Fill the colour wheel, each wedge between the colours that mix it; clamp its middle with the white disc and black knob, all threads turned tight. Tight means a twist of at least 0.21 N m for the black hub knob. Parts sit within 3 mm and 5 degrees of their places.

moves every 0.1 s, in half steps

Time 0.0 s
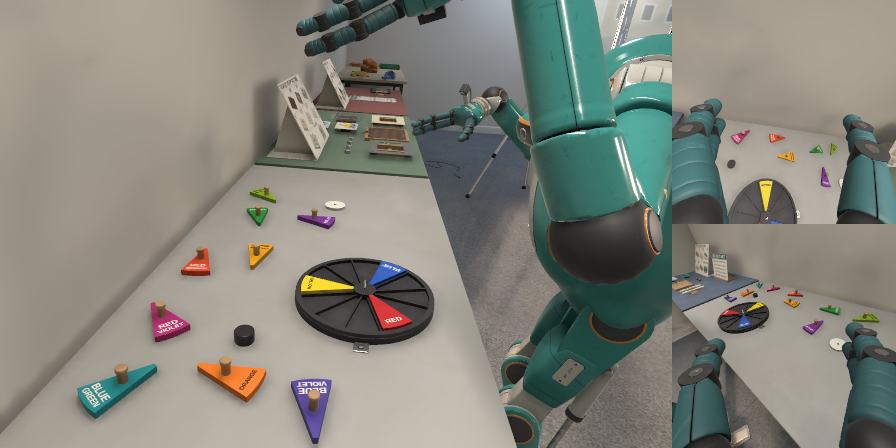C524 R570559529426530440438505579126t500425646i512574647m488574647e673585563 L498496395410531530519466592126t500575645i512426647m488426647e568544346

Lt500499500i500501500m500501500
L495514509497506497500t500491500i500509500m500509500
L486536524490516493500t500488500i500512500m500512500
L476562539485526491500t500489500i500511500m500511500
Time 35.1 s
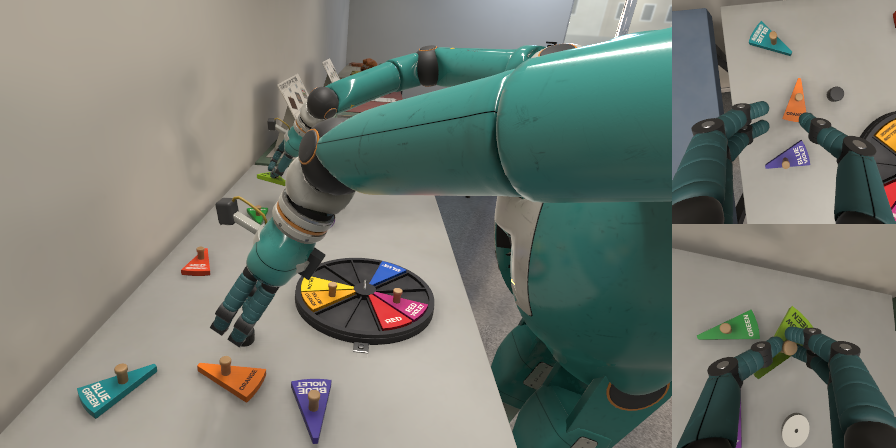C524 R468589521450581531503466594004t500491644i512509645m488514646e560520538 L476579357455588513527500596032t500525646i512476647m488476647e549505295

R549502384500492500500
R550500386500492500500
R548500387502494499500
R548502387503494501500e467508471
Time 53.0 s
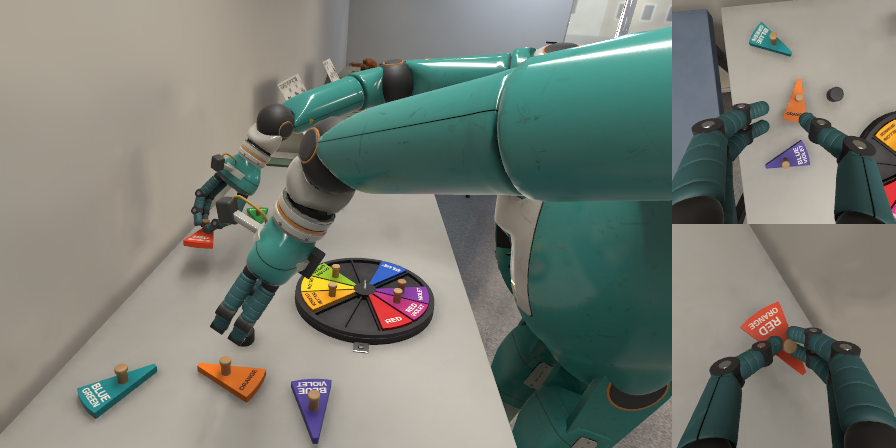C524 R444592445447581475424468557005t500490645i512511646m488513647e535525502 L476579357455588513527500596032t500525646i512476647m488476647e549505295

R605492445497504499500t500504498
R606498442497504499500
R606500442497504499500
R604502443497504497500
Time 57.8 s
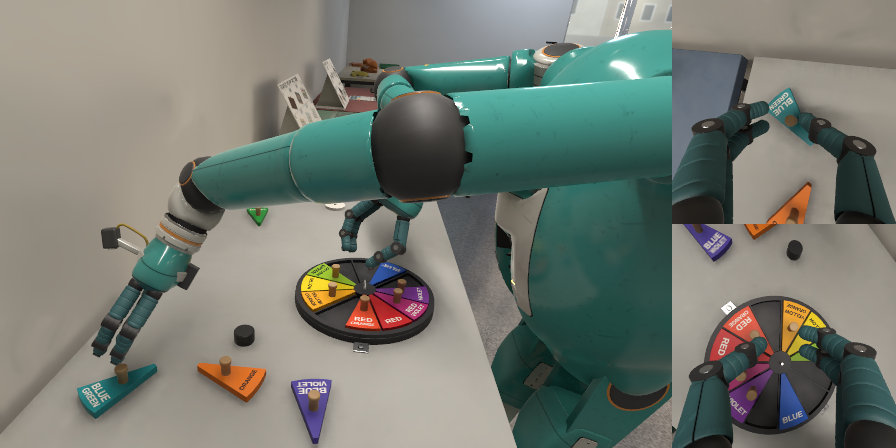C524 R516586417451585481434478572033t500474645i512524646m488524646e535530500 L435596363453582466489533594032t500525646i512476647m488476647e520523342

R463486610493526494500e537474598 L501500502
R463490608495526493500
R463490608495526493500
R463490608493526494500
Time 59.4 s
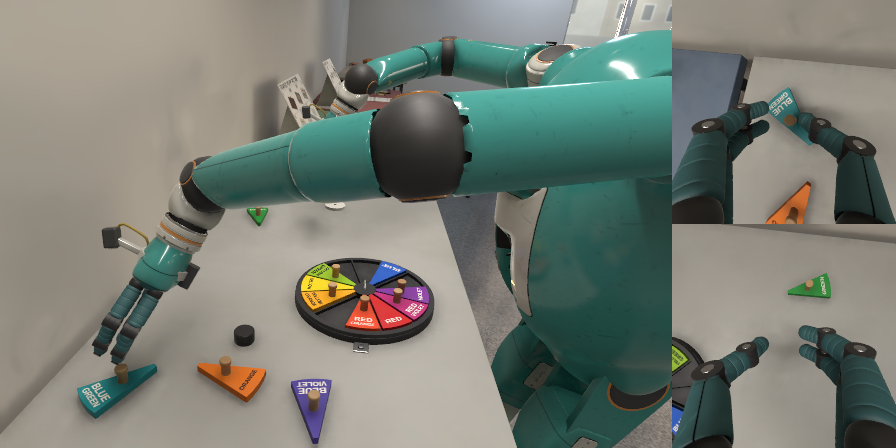C524 R489579497454589495490501600032t500475645i512524646m488524646e573514547 L435596364453581466489533594032t500525646i512476647m488476647e520523342

hold
L496514500t500495500i500505500m500505500
L493528499
L496536500501498497500t500495500m500505500
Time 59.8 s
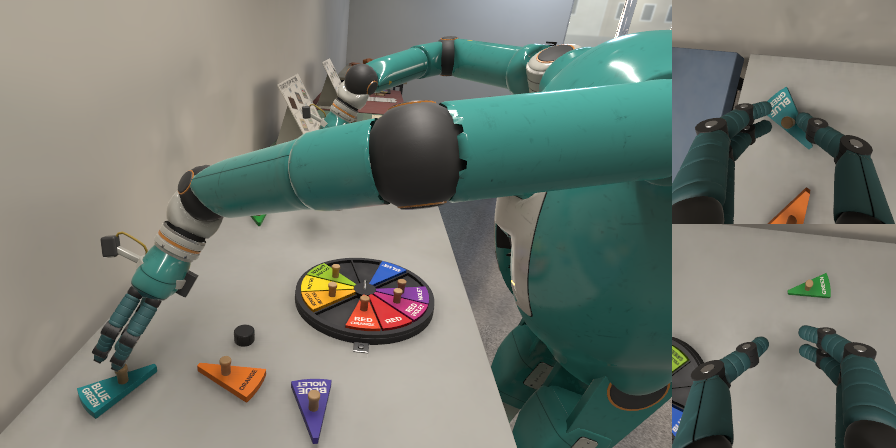C524 R489579497454589495490500600032t500475645i512524646m488524646e573514547 L435600363453582466489533594024t500521645i512480647m488480647e520525344

L497534499t500495500i500505500m500505500
L498530501500500500500t500495500i500505500m500505500
L500524500t500495500i500505500m500505500
L500514500t500495500i500505500m500505500
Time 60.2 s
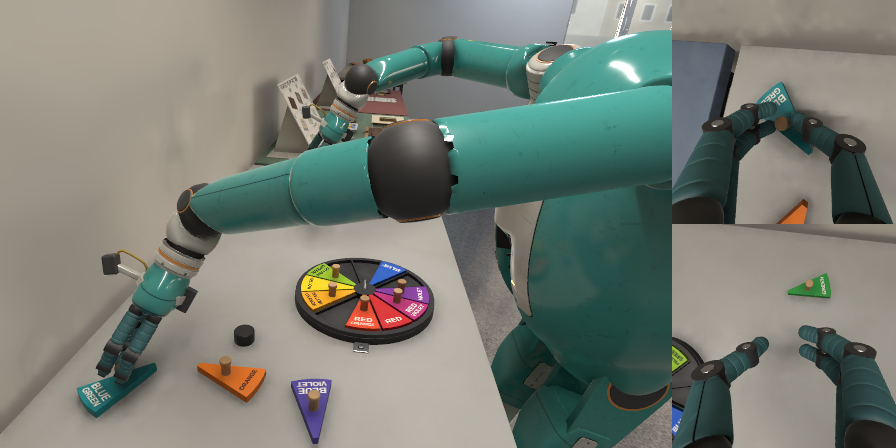C524 R489579497454589495490500600032t500475645i512524646m488524646e573514547 L434605364454582466489533594015t500516645i512484647m488484647e520530346

L499506498t500495500i500505500m500505500
Lt500499500i500501500m500501500
Lt500497499i500502499m500503499
Lt500494497i500504498m500505497
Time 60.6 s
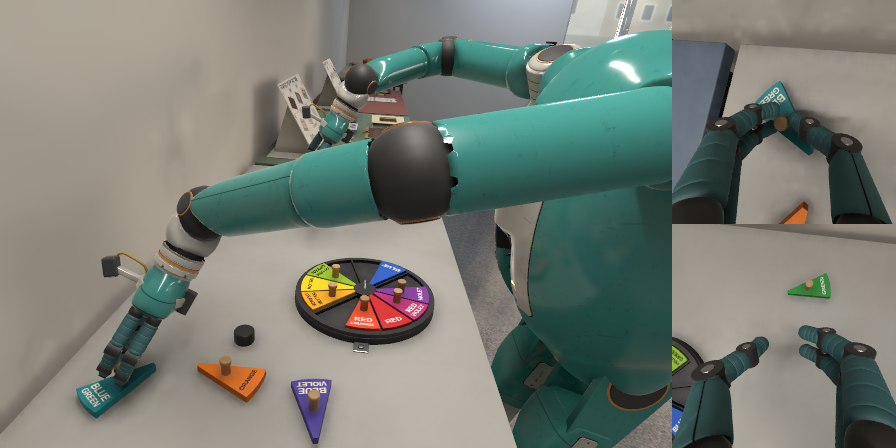C524 R489579497454589495490500600032t500475645i512524646m488524646e573514547 L434606363454582466489533594008t500513645i512488646m488487647e520530347

Lt500492496i500505498m500507497
Lt500493497
Li500503499m500507498
hold
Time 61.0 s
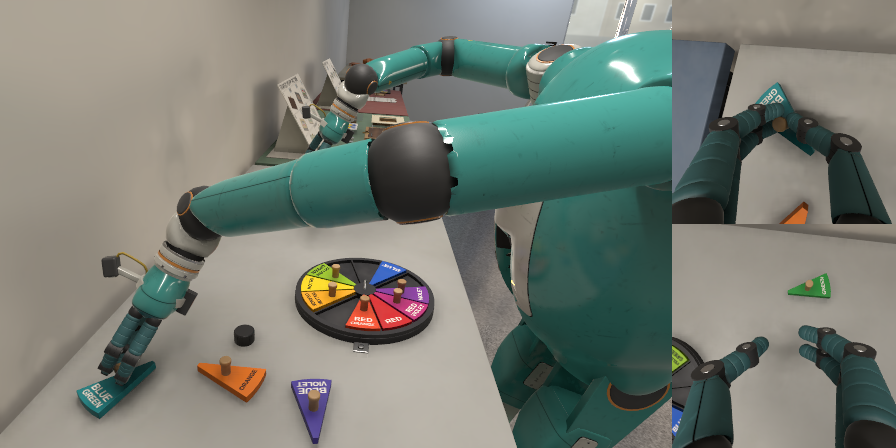C524 R489579497454589495490500600032t500475645i512524646m488524646e573514547 L434606363454582466489533594004t500511644i512492645m488488646e520530347

hold
hold
hold
L500476500
L503450501500506500500
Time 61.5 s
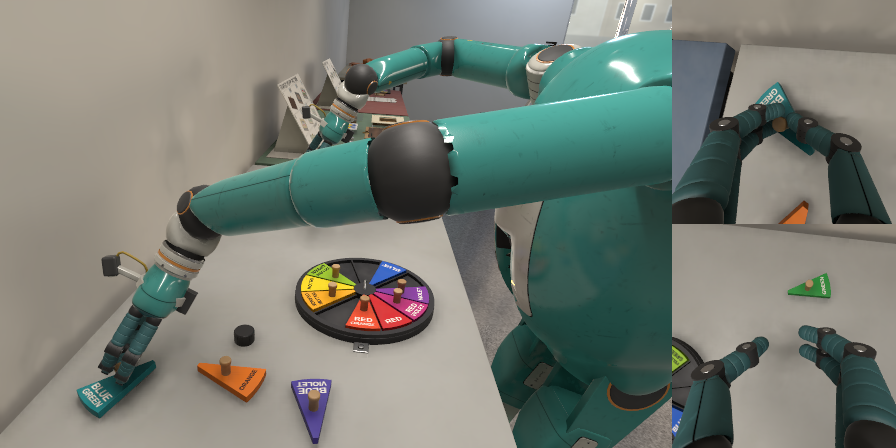C524 R489579497454589495490500600032t500475645i512524646m488524646e573514547 L434606363454582466489533594003t500511644i512493644m488488646e520529346

L510424509500528500500
L525420517500550500500
L552438538499562503500
L579470559498568501500
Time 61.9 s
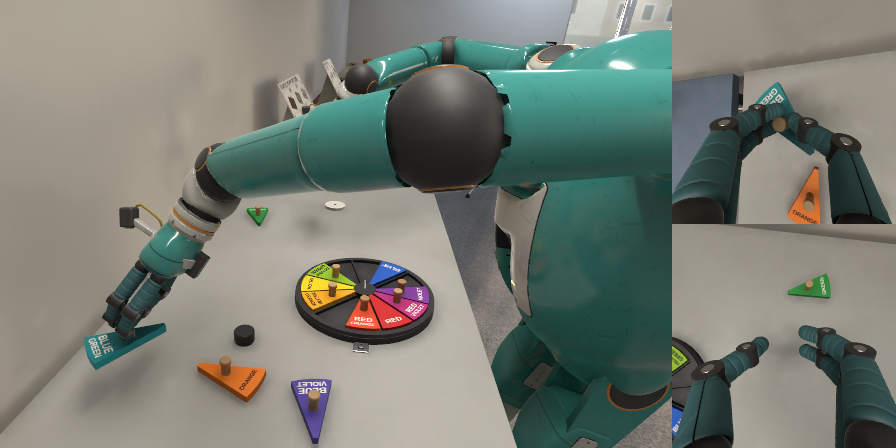C524 R489579497454589495490500600032t500475645i512524646m488524646e573513547 L440589368444581482518534592003t500511644i512493644m488488646e523516330

L591492571500570500500e526466440
L590496574500570500500
L590498576500572500500
L590502574500570500500
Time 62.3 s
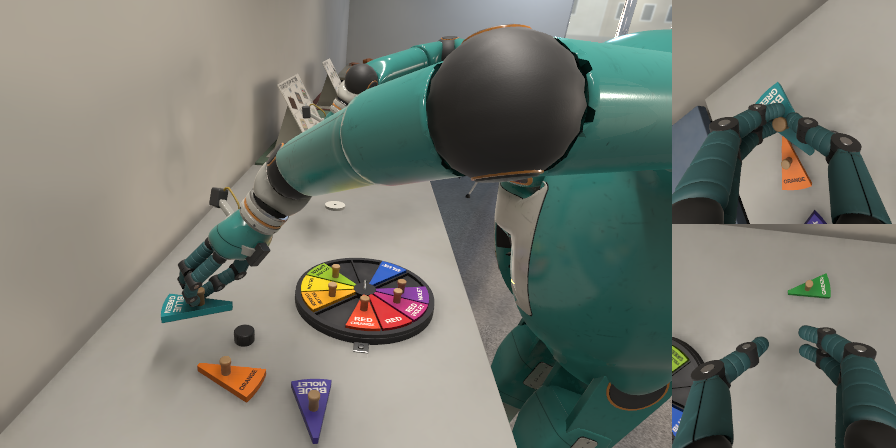C524 R489579497454589495490500600032t500475645i512524646m488524646e573513547 L457587383441580507557535574003t500511644i512493644m488488646e528510319

L587500573503570501500
L588500575503570501500i500501500m500508497
L588500575501570502500e502482499
L586500576501570502500e494474511
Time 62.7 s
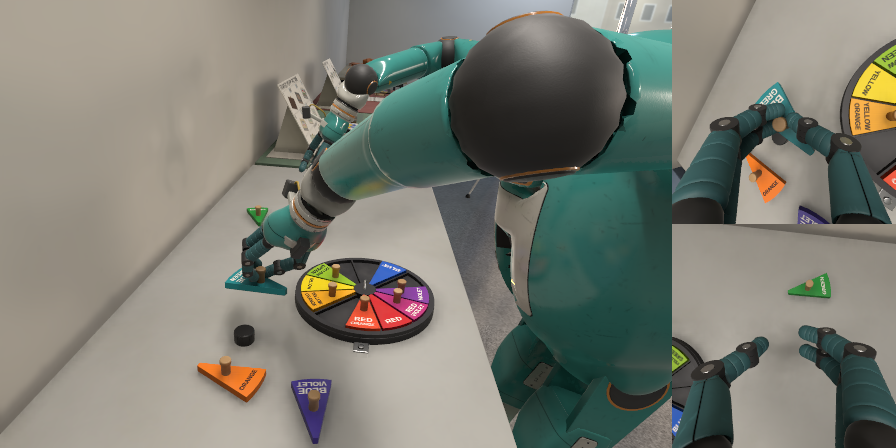C524 R489579497454589495490500600032t500475645i512524646m488524646e573514547 L476587399451580536586536536003t500511644i512493644m488488646e530508316

L586500576503572501500
L585500574503570501500
L578498568503564501500
L572500564502560499500
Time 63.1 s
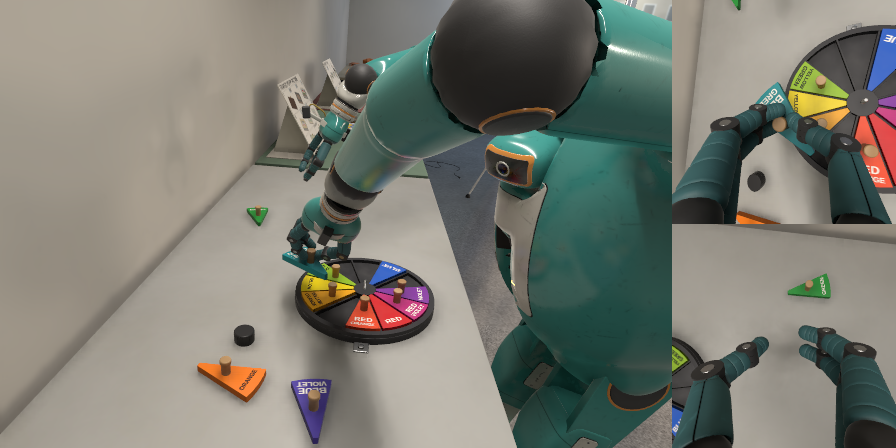C524 R489579497454589495490500600032t500475645i512524646m488524646e573514547 L495587416475579556592538488003t500511644i512493644m488488646e527502323

L564500561503556501500
L558498557503552501500e486520528
L560500552502550499500
L563510553503552501500
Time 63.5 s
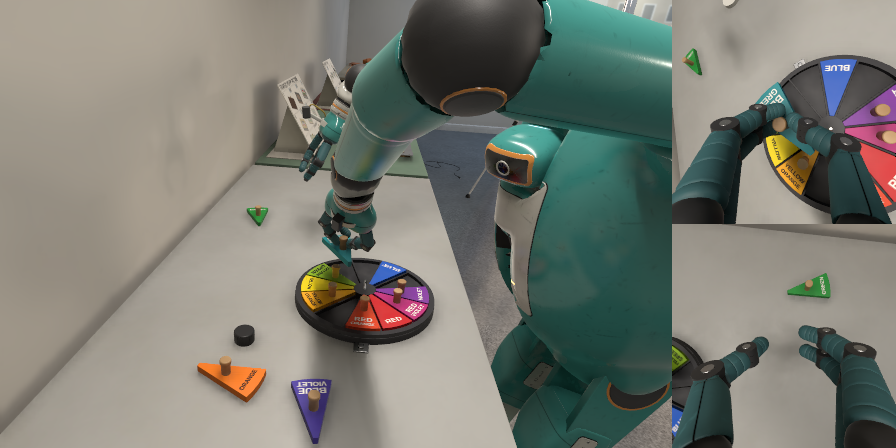C524 R489579497454589495490500600032t500475645i512524646m488524646e573513547 L509587429498578563580539454003t500511644i512493644m488488646e524503331

L565526559503556501500
L552540547503546501500
L526544524
L507534506
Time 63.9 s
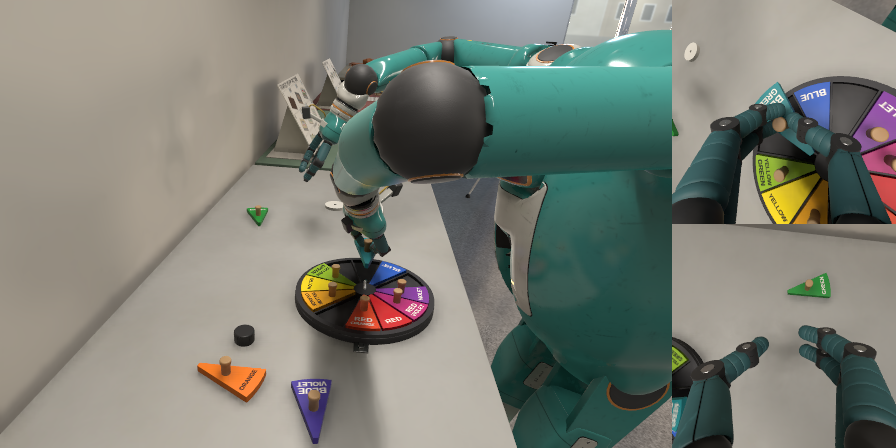C524 R489579497454589495490500600032t500475645i512524646m488524646e573514547 L522594440519577560560540430003t500511644i512493644m488488646e521518337

L501518497500500500500
hold
hold
hold
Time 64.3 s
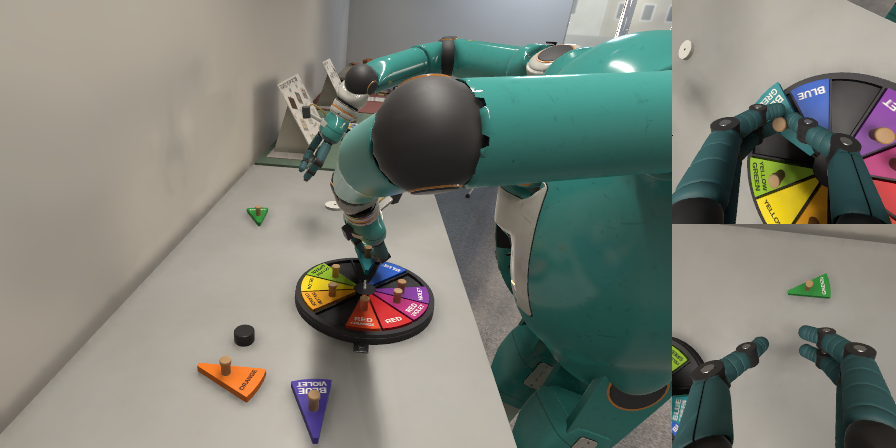C524 R489579497454589495490500600032t500475645i512524646m488524646e573513547 L522597440520577560559540430003t500511644i512493644m488488646e521520337

L499510498501500502500
L499518494502500504500
L500522496t500495499m500509497
L499518498501500502500
